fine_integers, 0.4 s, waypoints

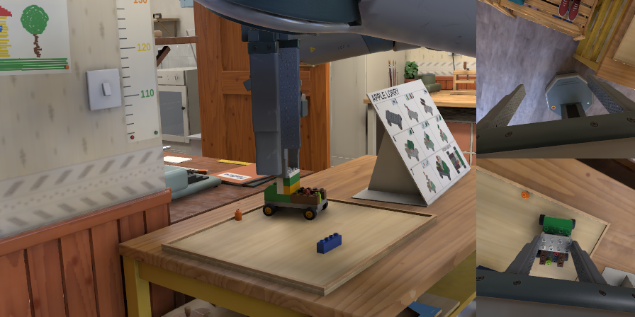R 620 -589 912, 1 -1 -100, -22 -98 1, 63. L 516 87 1089, 0 0 -100, 0 -100 0, 128. Base. Camera 404 717 1212, 24 -95 -20, -97 -24 -5
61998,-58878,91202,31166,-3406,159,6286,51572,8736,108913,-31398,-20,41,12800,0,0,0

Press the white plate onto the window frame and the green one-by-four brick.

61899,-58846,91194,31236,-3412,-25,7686,51515,8735,108977,-31407,-16,13,12800,-3,-17,-5
